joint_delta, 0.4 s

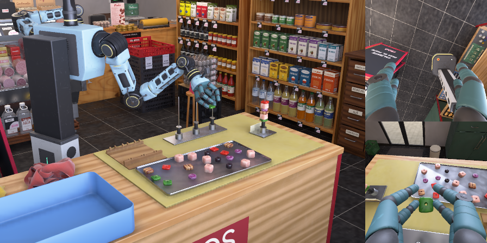R joints 19 -2 59 124 -46 -85 113, 220 -647 204, -18 -74 -65, -97 24 0, 26, tips 19 -21 131, 19 21 131, -19 22 131, -19 -22 131. L joints 123 75 -111 111 102 -98 126, 419 341 303, 0 0 -100, 0 -100 0, 112, tips 19 66 131, 19 -66 131, -19 -66 131, -19 66 131. Torso joints 822. Base. Camera -1313 -1493 751, 79 51 -34, 55 -84 0

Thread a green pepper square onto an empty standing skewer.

R637507336350266403671501t500500500i500500500m500493498r500508498 L500501500501500500500500 B500500500
